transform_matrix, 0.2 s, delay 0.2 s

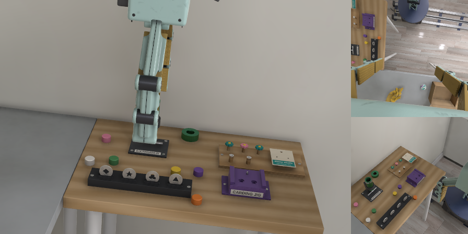R 697 36 347, 0 0 -100, 0 100 0, 176. Camera 642 822 734, 2 -90 -44, -99 -7 10
matrix: -1.000 0.000 0.000 0.697 0.000 1.000 0.000 0.036 0.000 0.000 -1.000 0.347; gripper: 0.176

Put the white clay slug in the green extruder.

matrix: -1.000 0.008 0.000 0.704 0.008 1.000 0.000 0.021 0.000 0.000 -1.000 0.336; gripper: 0.134
